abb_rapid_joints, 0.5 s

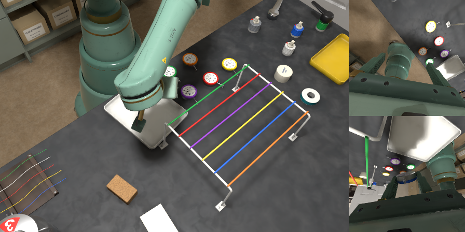R joints 64 -9 114 101 65 139 106, 276 -355 952, 7 62 -78, -99 -6 -13, 48. L joints 72 8 -97 96 101 -101 122, 348 -26 1018, -1 1 -100, 1 -100 -1, 110. Torso joints 499. Camera 368 -803 1569, -6 51 -86, 98 18 4
T_ROB_R: MoveAbsJ [64.4,-8.9,114.1,101.0,65.3,139.3,106.3], vmax, fine, tool0;
T_ROB_R: g_MoveTo 48.3;
T_ROB_L: MoveAbsJ [71.7,8.2,-96.5,96.3,100.6,-100.6,122.0], vmax, fine, tool0;
T_ROB_L: g_MoveTo 110.0;
Set_torso [499.4];

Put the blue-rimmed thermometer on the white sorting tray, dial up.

T_ROB_R: MoveAbsJ [49.9,-0.6,123.3,84.2,73.6,145.3,114.8], vmax, fine, tool0;
T_ROB_R: g_MoveTo 46.0;
